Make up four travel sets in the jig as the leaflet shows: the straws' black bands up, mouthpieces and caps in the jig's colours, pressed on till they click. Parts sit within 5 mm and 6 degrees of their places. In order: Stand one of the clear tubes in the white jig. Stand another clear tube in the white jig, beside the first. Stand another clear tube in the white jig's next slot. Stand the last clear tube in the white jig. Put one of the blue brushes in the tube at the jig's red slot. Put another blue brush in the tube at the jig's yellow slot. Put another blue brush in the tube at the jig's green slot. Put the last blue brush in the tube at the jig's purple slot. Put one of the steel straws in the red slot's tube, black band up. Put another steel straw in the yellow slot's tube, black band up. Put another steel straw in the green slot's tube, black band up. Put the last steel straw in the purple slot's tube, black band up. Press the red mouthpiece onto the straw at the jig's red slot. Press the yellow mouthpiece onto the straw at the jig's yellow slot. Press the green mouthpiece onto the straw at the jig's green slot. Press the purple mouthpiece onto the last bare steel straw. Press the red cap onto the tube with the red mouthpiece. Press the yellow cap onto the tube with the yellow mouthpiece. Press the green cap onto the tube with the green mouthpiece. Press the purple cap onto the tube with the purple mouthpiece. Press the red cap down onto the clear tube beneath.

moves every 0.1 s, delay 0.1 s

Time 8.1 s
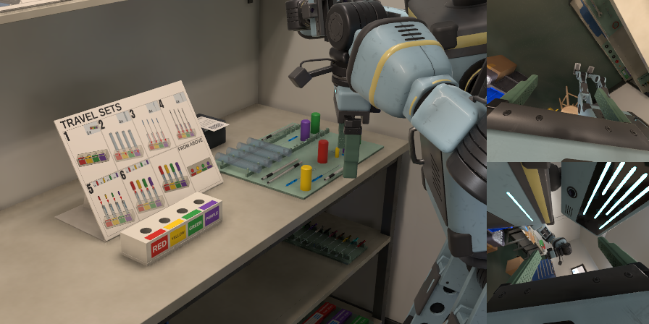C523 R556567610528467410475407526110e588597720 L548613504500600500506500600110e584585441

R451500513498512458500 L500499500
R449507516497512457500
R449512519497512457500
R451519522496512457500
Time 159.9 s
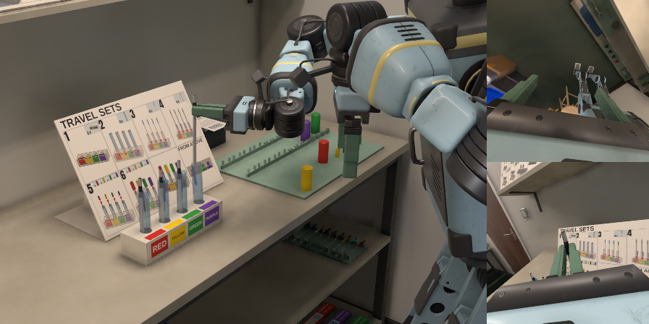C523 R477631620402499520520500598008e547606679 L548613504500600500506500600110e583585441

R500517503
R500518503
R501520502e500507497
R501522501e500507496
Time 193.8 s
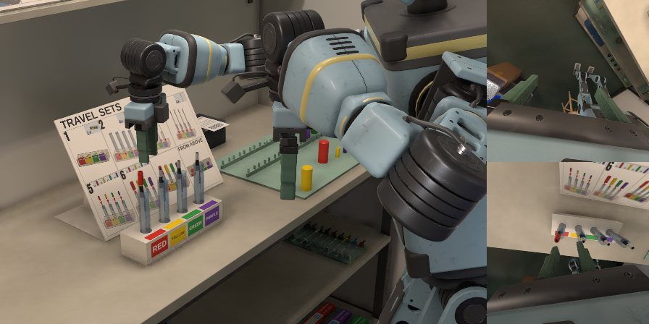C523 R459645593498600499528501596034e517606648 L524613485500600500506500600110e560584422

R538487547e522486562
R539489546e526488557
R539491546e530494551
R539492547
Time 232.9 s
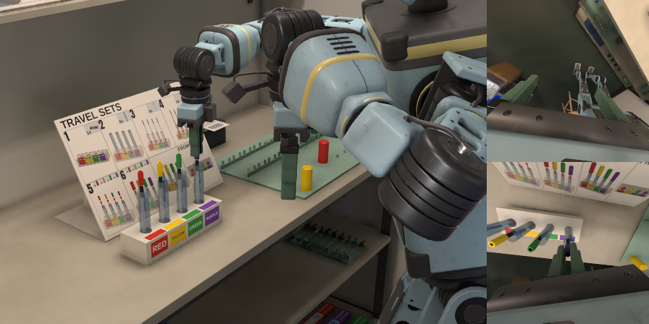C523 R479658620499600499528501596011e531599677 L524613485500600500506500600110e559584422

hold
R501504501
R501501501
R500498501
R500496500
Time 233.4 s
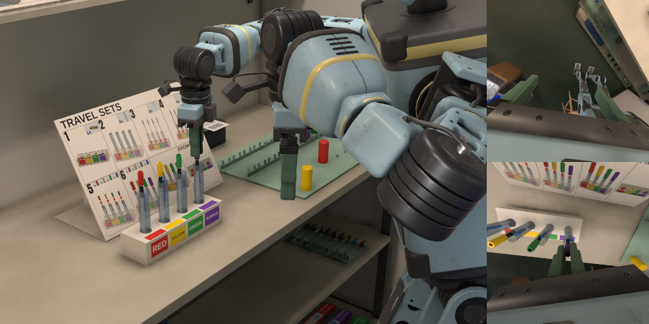C523 R479658620500600499528501596011e531599678 L524613485500600500506500600110e559585422

hold
R500498500
hold
hold
hold
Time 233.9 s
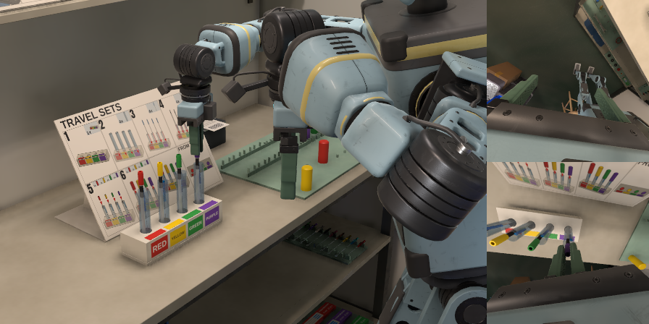C523 R479657620500600499528501596011e531598678 L524613485500600500506500600110e559584422

R499502500
R500504500500500500523
hold
R500501500
hold
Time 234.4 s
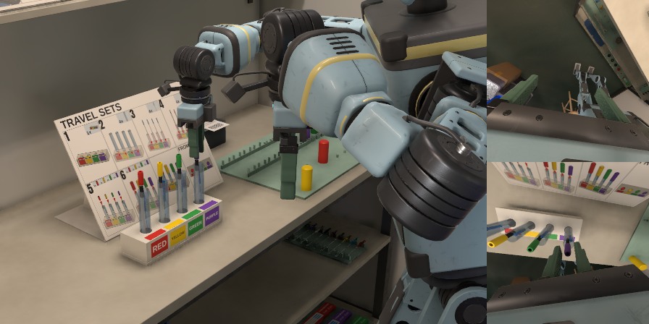C523 R479658620499600499528501596034e531599678 L524613485500600500506500600110e559584422

hold
hold
R500491500
R501481501
R507476506e506486508
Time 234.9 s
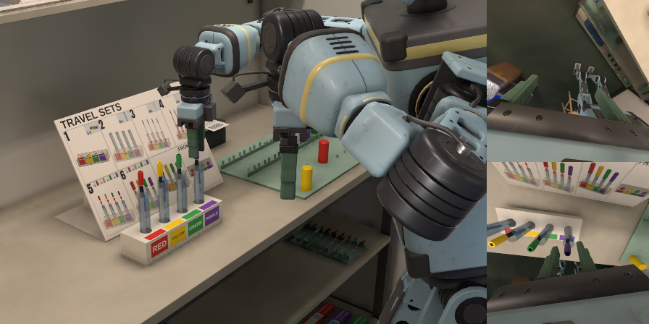C523 R479655620499600499528501596034e531597678 L524613485500600500506500600110e559584422

R516478514e514486516
R528485527
R540492538500500500518
R544500543
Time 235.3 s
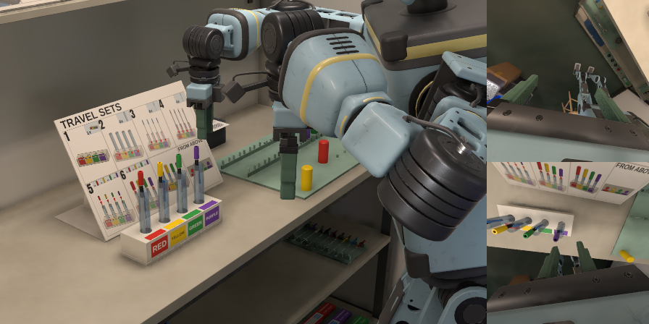C523 R488647629499600499528501596034e543593690 L523613485500600500506500600110e560584422

R544503543
R544506543
R543508543
R543511544
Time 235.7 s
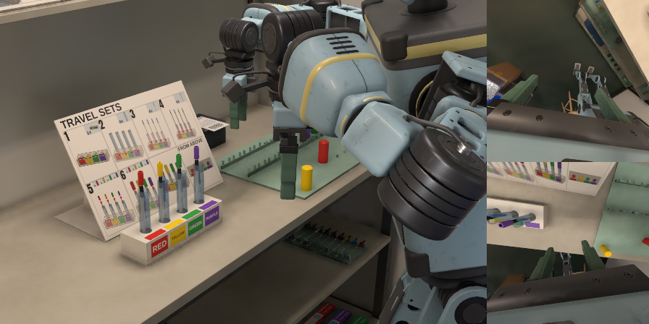C523 R508649648499600499528501596052e567595704 L524613485500600500506500600110e560584422

R543513544
R542515544
R540516543
R539518543
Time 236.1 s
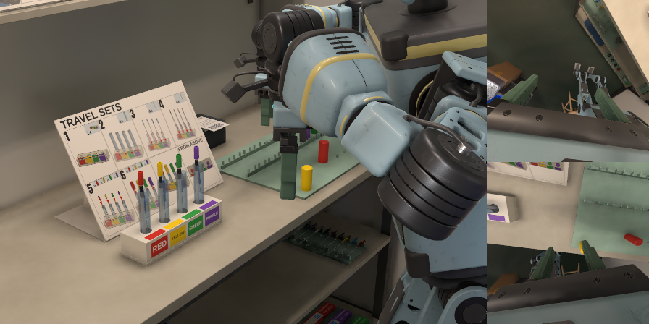C523 R527655668499600499528502596052e596594709 L524613486500600500506500600110e560584422

R539519543e557500495
R538521544e555499492
R537523543e547496489
R538524543e540494488
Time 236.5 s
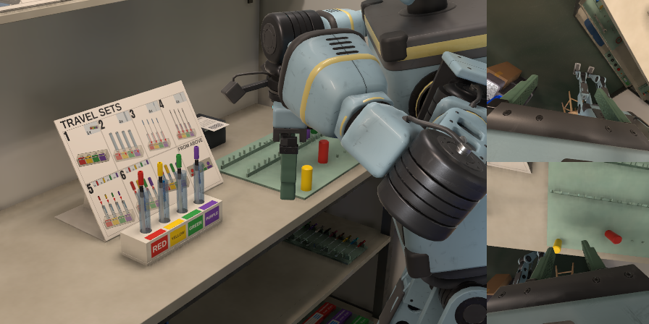C523 R543664687498600498528502596052e620593706 L524613485500600500506500600110e560584422

R536526542e533495488
R533526541e525495490
R531528537e518499492
R522522528e509499496
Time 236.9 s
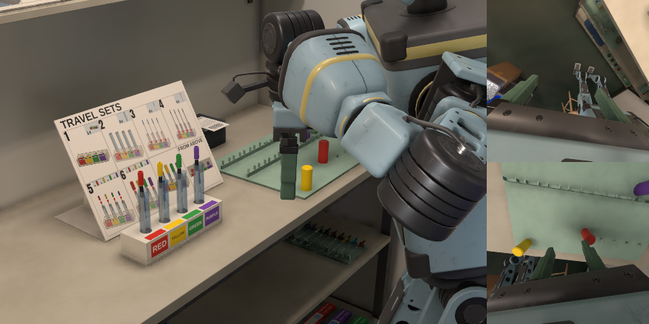C523 R559676705499600499528502596052e631592701 L524613485500600500506500600110e559584422

R515516518e503499498
R507508509e502500499
hold
hold
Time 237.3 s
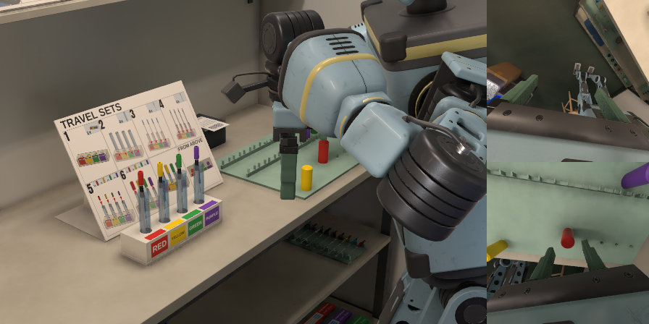C523 R564682712498600499528502596052e633592701 L524613485500600500506500600110e559584422

hold
hold
R499508500500500500494
R499517500
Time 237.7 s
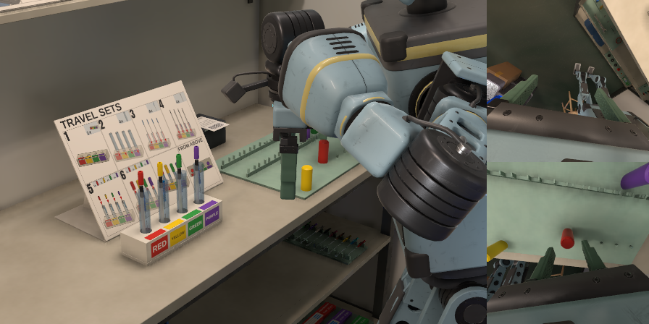C523 R564684712498600499528501596046e632592701 L524613485500600500506500600110e559584422

R500519500
R500518500
R500517500
R500517500
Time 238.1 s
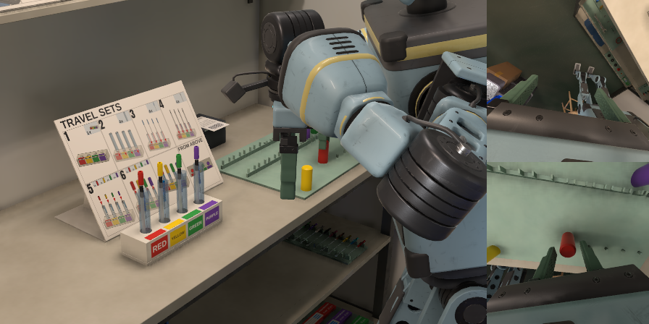C523 R564692712499600499529501596046e627593703 L524613485500600500506500600110e559584422

R500515500
R500512500
R500507500e498504501
hold
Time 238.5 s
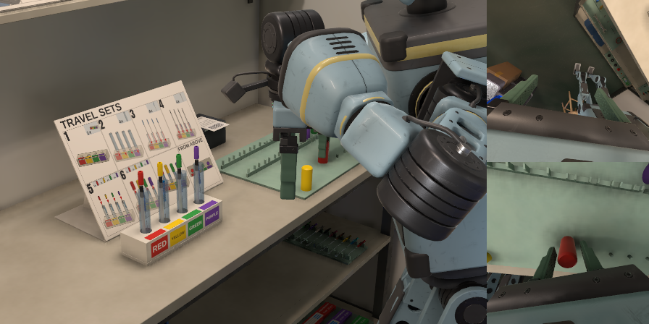C523 R564697712499600499529501596046e624594704 L524613485500600500506500600110e559584422

hold
R501500500500500500460
R500500500500500500460
R500500500500500500464
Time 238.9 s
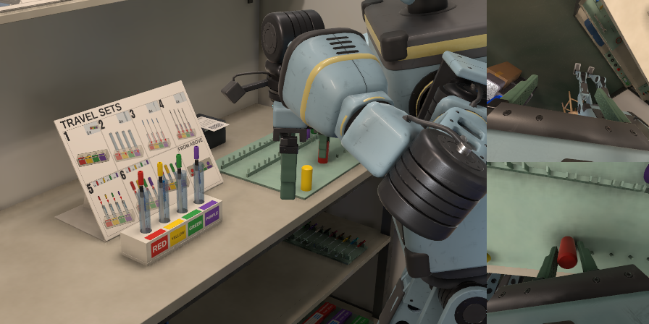C523 R564697712498600499529501596029e625594704 L524613485500600500506500600110e560584422

hold
R500500500
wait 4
R500495500
R500490500
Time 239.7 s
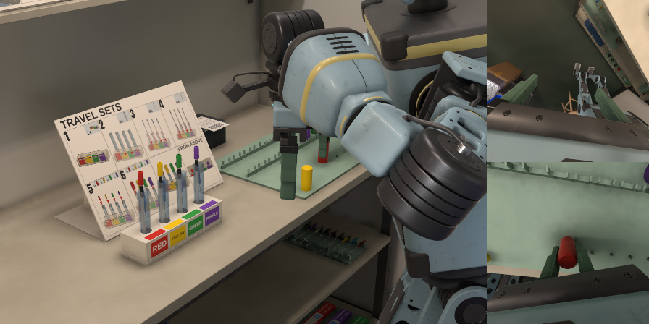C523 R564696712498600499529501596029e625594704 L524613485500600500506500600110e559584422

R500489500
R500490500
R500494500
hold
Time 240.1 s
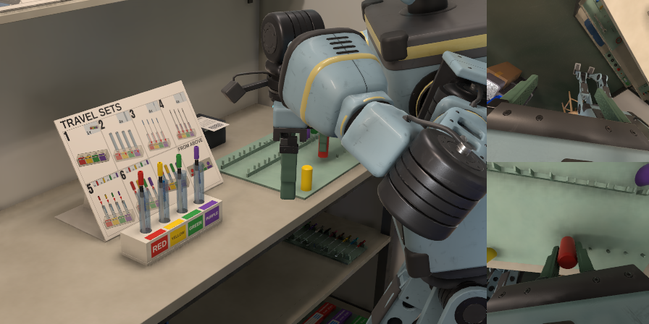C523 R564692712498600499529501596029e627593703 L524613485500600500506500600110e559584422

hold
R500500500
R500500502 B500501500
R501500504 B501504500
R502500506 B502507500
R503499508 B502509500
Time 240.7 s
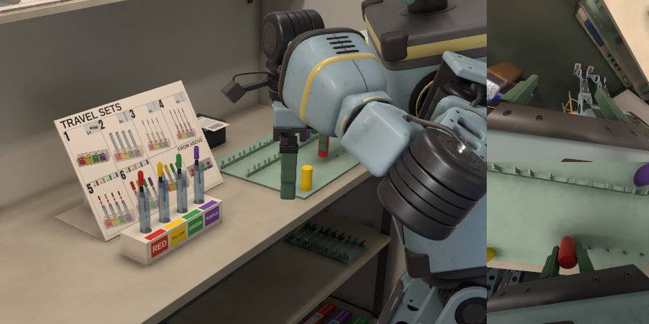C523 R564692713498600499529502596029e627593701 L523613485500600500506500600110e559584421

R503499510 B503511500
R504500512 B503512500
R504500514 B503513500
R504499514e502503499 B504514500
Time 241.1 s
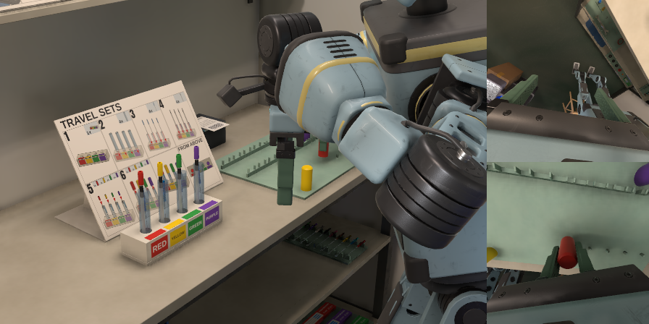C523 R564692713498600499528501596029e626593696 L522613480500600500506500600110e557584416

R504499513 B504514500
R504500512 B503513500
R504500511 B503512500
R504500510 B503510500
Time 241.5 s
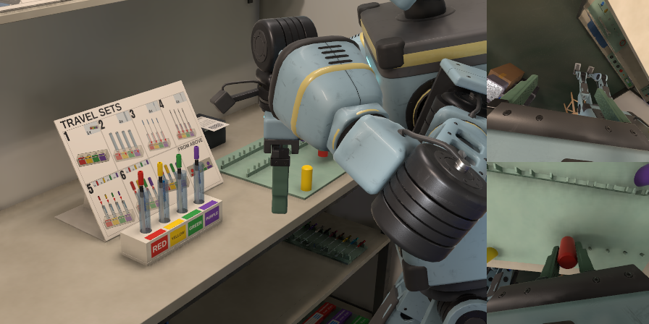C523 R564692712498600499529501596029e624593690 L520613473500600500506500600110e556584410

R502500508 B502508500
R501501506 B501505500
B501503500
hold
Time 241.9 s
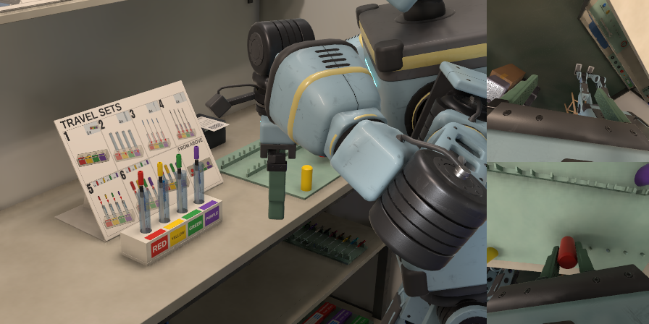C523 R564692712498600499529501596029e623593688 L519613470500600500506500600110e555584407

hold
hold
hold
hold
hold
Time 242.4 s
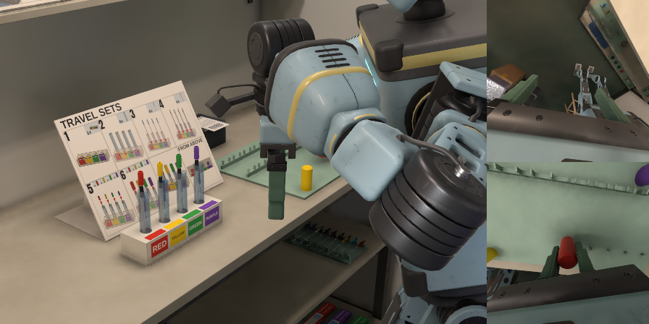C523 R564692712498600499529501596029e623593688 L519613470500600500506500600110e555584407

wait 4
R500492500
R499483499
R496478493
R490476485
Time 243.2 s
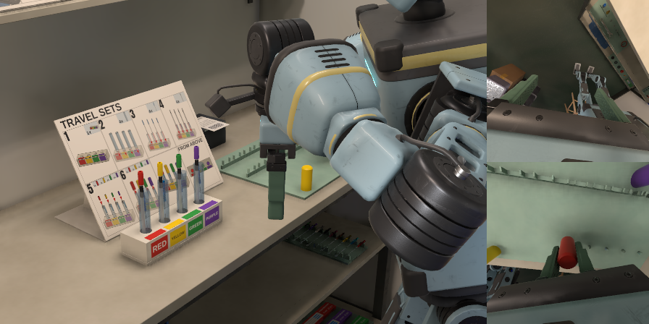C523 R563687711498600499529501596029e626592686 L519613470500600500506500600110e555584407

R481475473
R473476462e496500502
R468477458e489503505
R467477456500500499500e481502508
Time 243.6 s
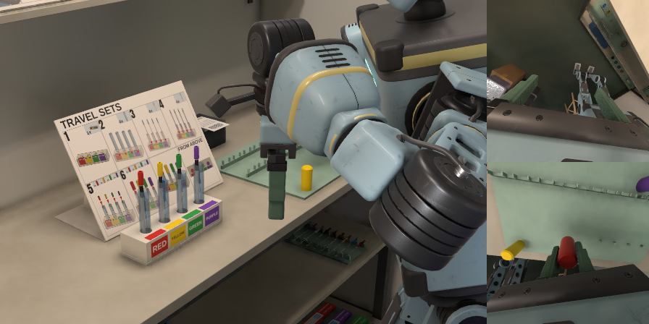C523 R554676698498600499529501596029e624591687 L519613470500600500506500600110e555584407

R467479456e475503510
R466480456500500499500e469506510
R466481456501500498500
R465482456501500498500
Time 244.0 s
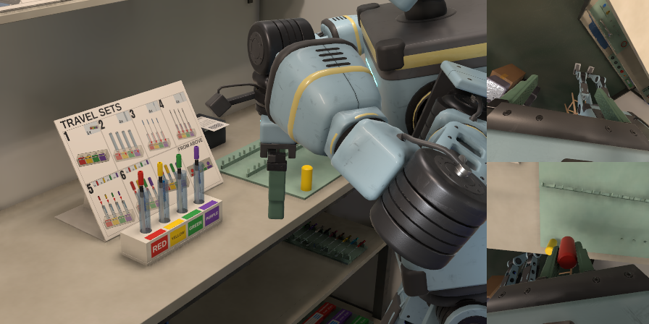C523 R540667679501600500528500596029e610593692 L519613470500600500506500600110e554585407

R464481456501500498500
R465483457
R464484457501500498500
R463484457501500498500
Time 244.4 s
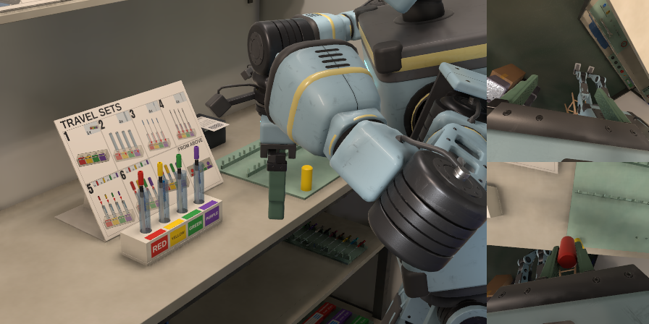C523 R524658659504600502528497596029e586596694 L519613470500600500506500600110e554585407

R463485457501500498500e436499489
R463486457501500498500
R462486457501500498500
R462488457501500497500
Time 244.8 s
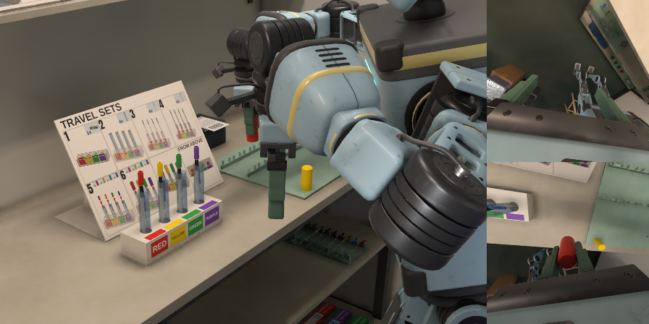C523 R508651640508600504528494596029e558595687 L519613470500600500506500600110e555584407

R461488458501500498500
R460489458501500498500
R460490458502500498500e451493461
R460490458e455492458
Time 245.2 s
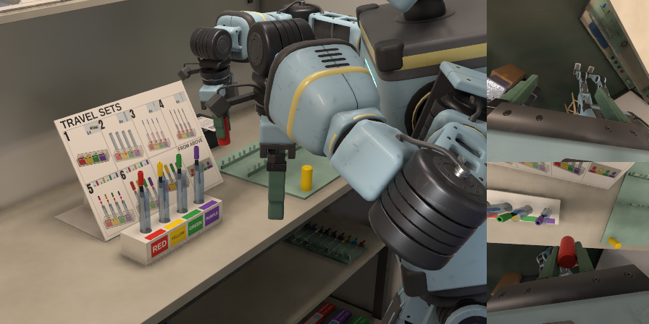C523 R490646621512599506528490596029e534594671 L519613470500600500506500600110e555584407

R460491458501500499500e460494455
R459493459501500499500e463496450
R458494459501499499500e467496446
R458496460e471497443
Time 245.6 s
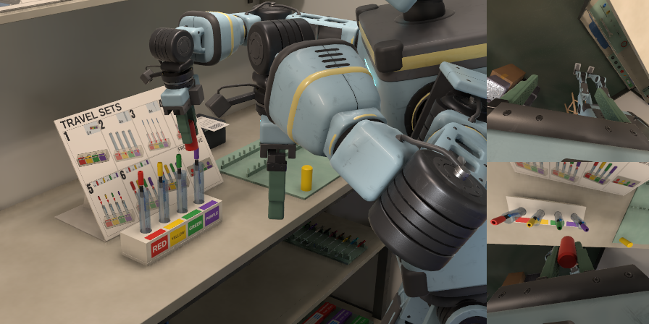C523 R472642603515599509528488595029e517591649 L519613470500600500506500600110e555584407

R460499463500500500500e477498443
R462501467
R470505475
R480507483
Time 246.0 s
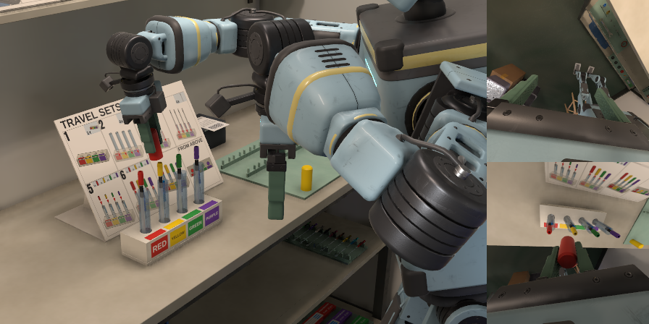C523 R455641586516598509527487595029e509591624 L519613470500600500506500600110e555584407

R489505492
hold
hold
R500501501
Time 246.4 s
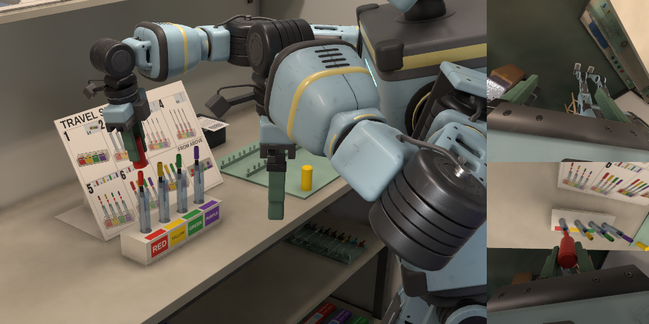C523 R451643583515598509527487595029e508592619 L519613470500600500506500600110e555584407

hold
hold
hold
R500508501
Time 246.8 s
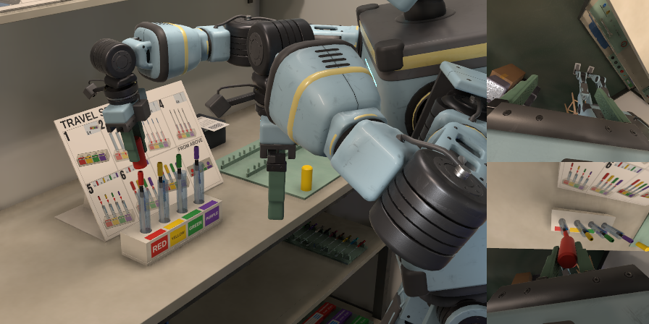C523 R451643583515599509527487595029e508592619 L519613470500600500506500600110e555584407

R499516501501500500500
R499520501
R500520500
R500521500
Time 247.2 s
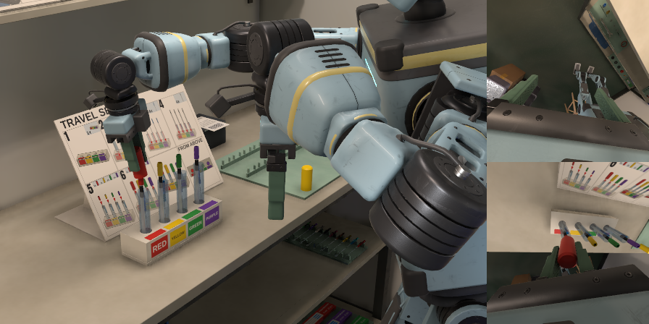C523 R451651583515598510527486595029e508596618 L519613470500600500506500600110e555584407

R500518501
R500512500
R500506500
R500503500
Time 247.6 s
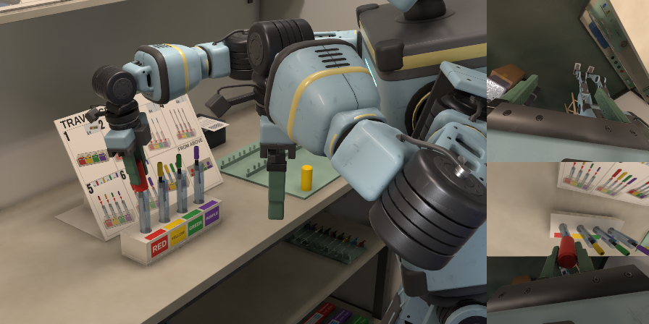C523 R451657584515598510527487595029e508599618 L519613470500600500506500600110e555584407

R500503500
R501502500
R502501501
R502501502
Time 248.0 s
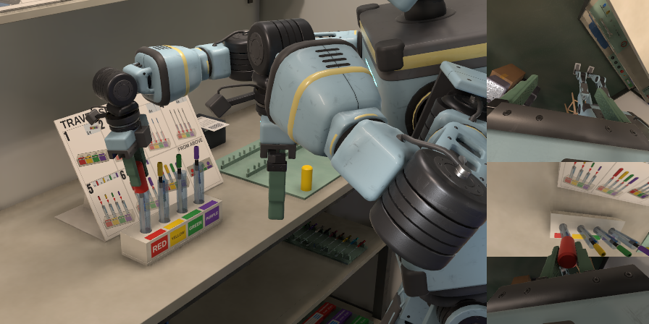C523 R451657584515598510527487595029e509600619 L519613470500600500506500600110e555584407

R502501502499500502500
R502502502497500504500
R502502502496500506500
R501503502496500506500e503498521
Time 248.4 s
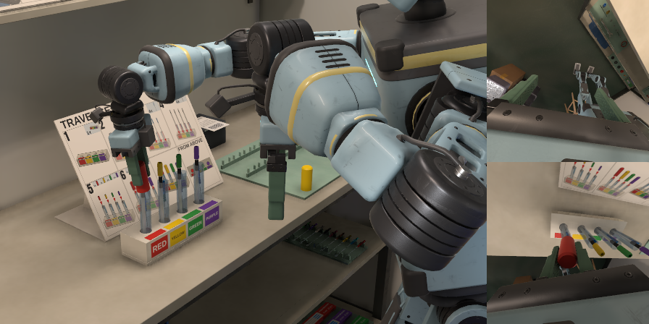C523 R452657584509599506528492596029e510600626 L519613470500600500506500600110e555584407

R501504501497500506500
R501504501497500505500
R500505501497500504500
R500505501498500503500
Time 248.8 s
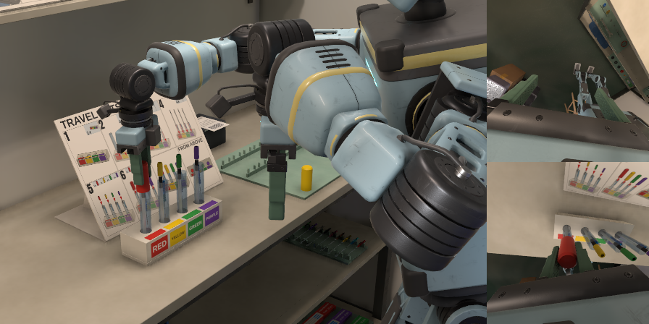C523 R452657584501600500528499596029e511599632 L519613470500600500506500600110e555584407

R500505502499500502500
hold
hold
hold
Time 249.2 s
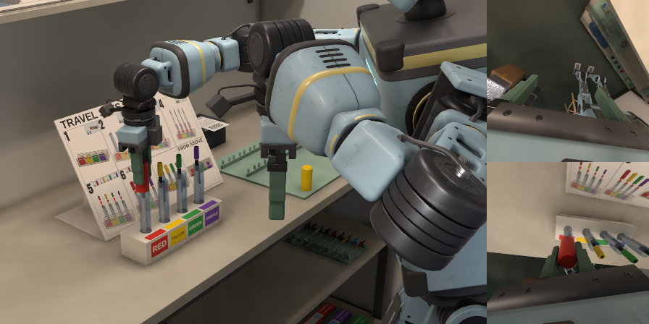C523 R452657584499600499528501596029e511600634 L519613470500600500506500600110e555584407

hold
R500502500
R500499500
R499498500502500498500
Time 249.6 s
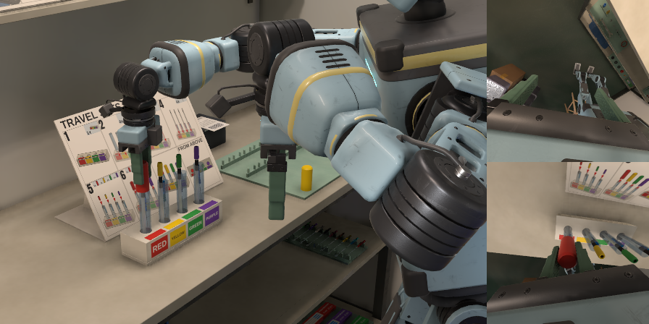C523 R452657584500600499528501596029e511600634 L519613470500600500506500600110e555584407

R498497500503500496500
R498497498505500493500
R498498498506500492500
R498499498505500492500
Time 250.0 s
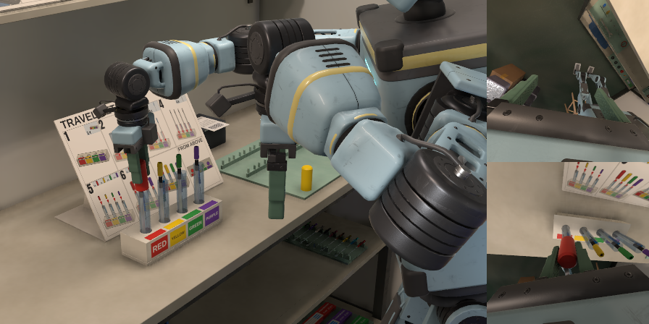C523 R451656584509599506528492596029e509599625 L519613470500600500506500600110e555584407

R498500499504500494500
R499502500503500497500
R500503500501500499500
R500503500
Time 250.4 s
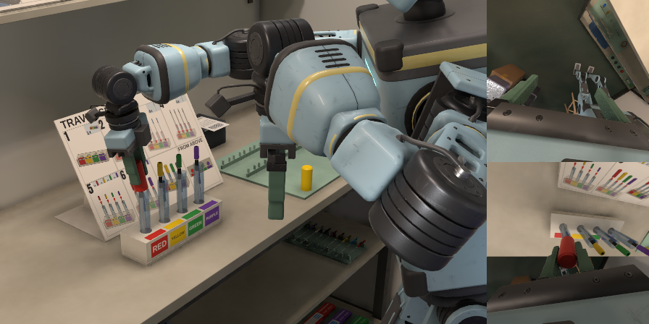C523 R451657584515598510527486595029e508599618 L519613470500600500506500600110e555584407

R500503500
R501502501
R502501501
R503501502
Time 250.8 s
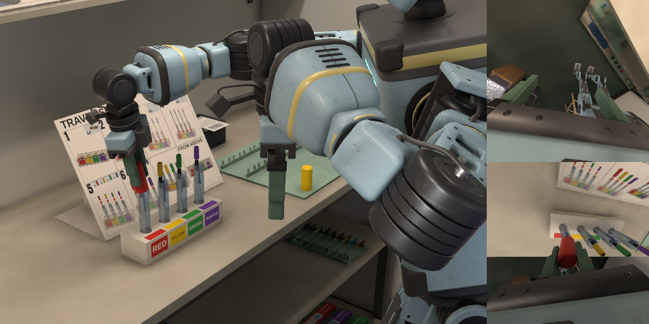C523 R451657584515598510527486595029e508599619 L519613470500600500506500600110e555584407

R503501502499500502500
R502502502497500504500
R501502502496500506500
R501503502496500506500
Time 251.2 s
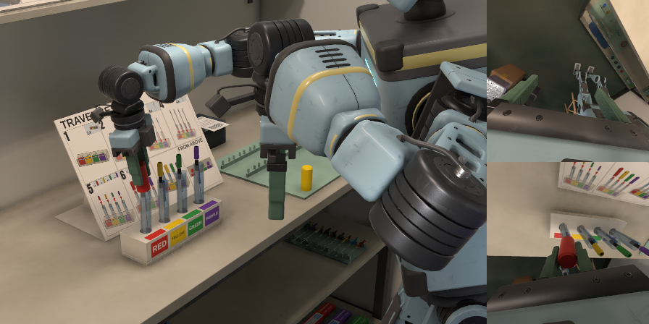C523 R452657584509599506528491596029e509599626 L519613470500600500506500600110e555584407

R501504501496500506500
R500504500497500505500
R500505500497500504500
R500505500498500503500
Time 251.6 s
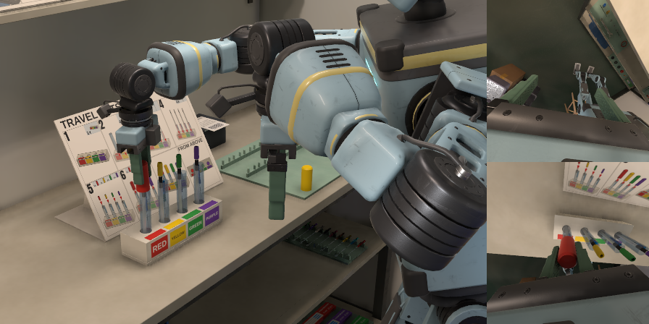C523 R452657584501600500528499596029e511600633 L519613470500600500506500600110e555584407

R500505501499500502500
R500505501500500501500
hold
hold
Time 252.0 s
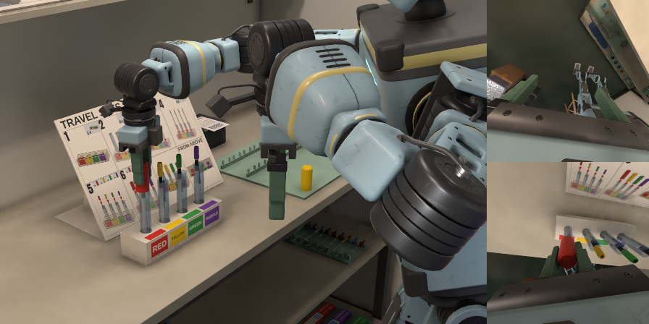C523 R452657584499600499528501596029e512600634 L519613470500600500506500600110e555584407

hold
R500502501
R500499500
R499498500502500498500
R498497499503500495500
R498498498505500493500
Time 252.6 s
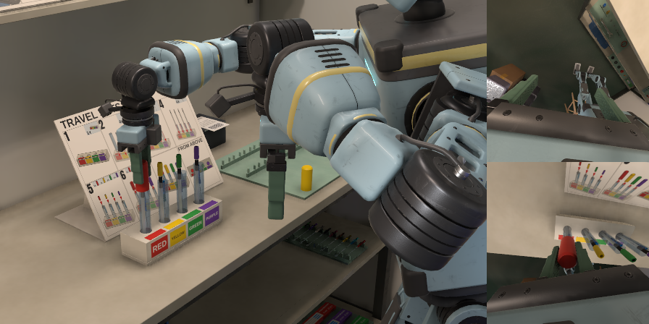C523 R452657584503600502528498596029e511600631 L519613470500600500506500600110e555584407

R498499498506500492500
R498499498505500492500
R498499499504500494500
R499501499502500496500
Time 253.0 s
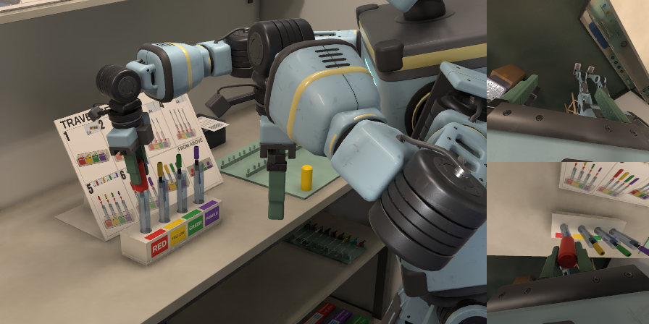C523 R451656584514599509527487595029e508599619 L519613470500600500506500600110e555584407

R500503499501500499500
R500504500
R500503500
R501502501
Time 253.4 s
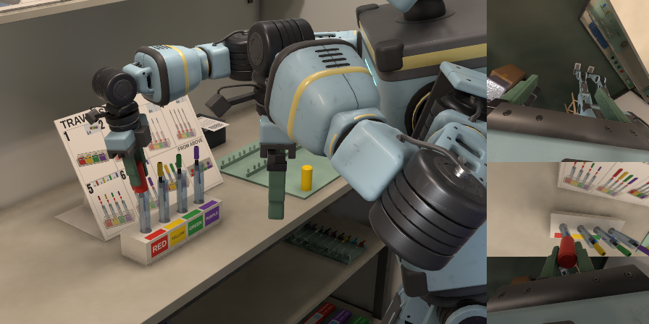C523 R451657583515598510527486595029e508600618 L519613470500600500506500600110e555584407

R502501501
R503500502499500500500
R503501502498500501500
R502501502497500504500e502497517
